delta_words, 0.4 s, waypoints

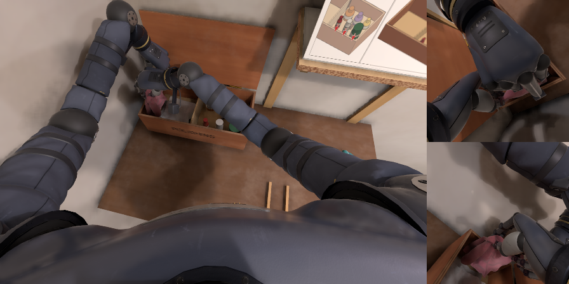R -237 506 414, -39 89 24, -90 -42 10, 0, tips 12 39 124, 24 52 126, 6 56 125, -10 43 56, -22 42 51. L -220 504 504, -39 89 23, -91 -41 9, 0, tips 15 -36 126, 24 -52 126, 6 -51 127, -10 -43 56, -22 -42 51. Base. Head -6 66. Camera 693, 0 91 41, 100 0 0

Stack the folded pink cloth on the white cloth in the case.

R right 29 down 43 near 6 tipnear 2 cw 1 tipright 7 close 1t503509497i498495498m500498499r500500500l501499501 L right 29 down 44 near 5 tipnear 1 cw 2 tipright 8 close 1t501483494i498507497m499508496r500500500l501501500 B500500500
